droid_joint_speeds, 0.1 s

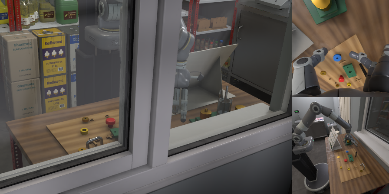R joints 4 44 1 89 -17 52 21, 680 -45 923, 4 -3 -100, 81 -59 5, 65, tips 0 -52 176, 30 125 157, 0 36 164, -30 125 157. Torso joints 802. Base. Camera 1800 -945 1641, -75 51 -43, 54 84 6

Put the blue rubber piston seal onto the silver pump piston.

[0.30, 0.00, 0.08, 0.32, 0.03, -0.33, -0.38, 0.65, 0.000, 0.039, -0.054, 0.000, 0.000, 0.000, 0.000, 0.000, 0.000, 0.000, 0.000, 0.000, 0.000, 0.000, 0.000, 0.00]
